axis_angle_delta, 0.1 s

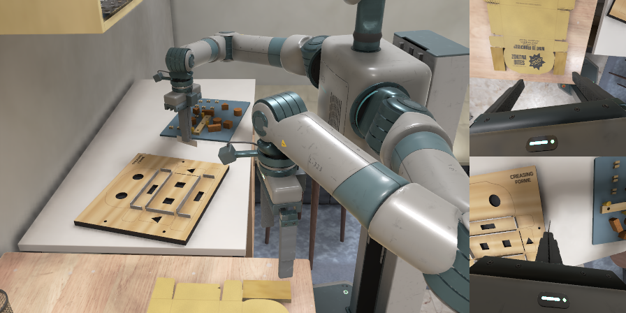R 485 -318 96, 0 0 -100, -66 -75 0, 1. L 355 365 207, 0 0 -100, 0 -100 0, 128. Base. Camera 516 980 761, -12 -86 -50, -99 16 -3

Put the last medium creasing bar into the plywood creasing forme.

right position: 0.6 6.2 -0.3; rotation: 0.00 0.01 1.00 9.5; gripper: 0.0
left position: 0.0 0.0 0.0
base: 0.0 0.0 0.0
